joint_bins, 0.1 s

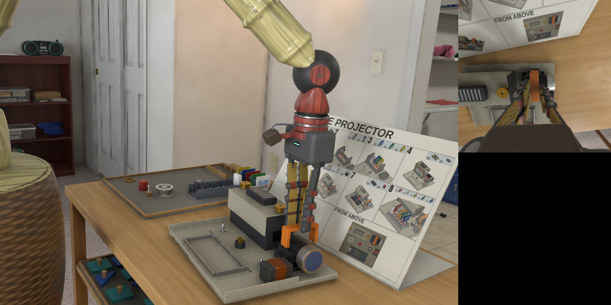R joints 42 28 30 76 0 46 -27, 512 -430 108, 0 1 -100, -26 -97 -1, 19. Torso joints 273. Base. Camera -126 -936 435, 64 73 -24, 76 -65 5

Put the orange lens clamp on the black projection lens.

127 127 129 129 125 126 132 0 128 128 128 128
